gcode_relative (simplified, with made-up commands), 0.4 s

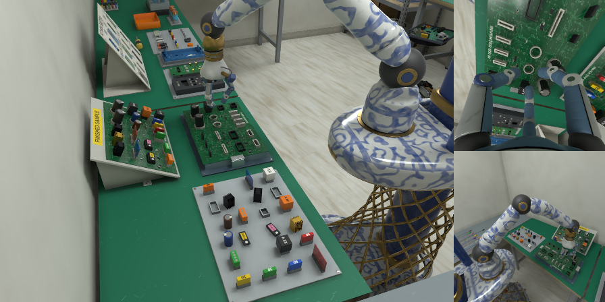R 540 -231 110, 1 0 -100, 100 -1 1, 35, tips 0 -26 147, 22 13 147, -22 12 147. Base. Camera 632 792 697, -10 -78 -62, -99 14 -2

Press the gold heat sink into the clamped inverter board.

G91 G1 X-26.3 Y89.3 Z0.5 A0.1 B-0.2 C-12.3 S35.1
